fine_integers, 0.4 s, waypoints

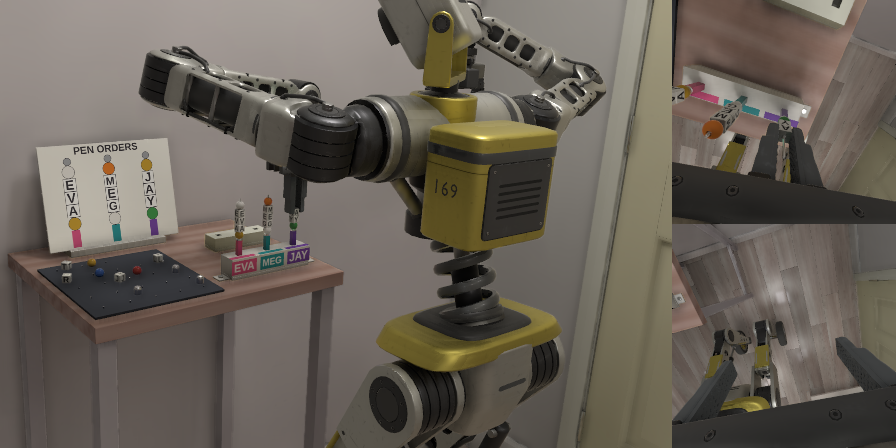R 278 -275 271, 0 0 -100, 0 -100 0, 110. L 375 32 113, 0 0 -100, 13 -99 0, 13. Base. Camera -796 860 501, 75 -60 -28, -61 -79 6
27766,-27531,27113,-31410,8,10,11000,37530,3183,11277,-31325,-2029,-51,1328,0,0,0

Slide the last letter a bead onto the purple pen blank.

27765,-27530,27110,-31412,1,15,11000,37541,3181,11275,-31372,-2031,61,2528,-1,0,1
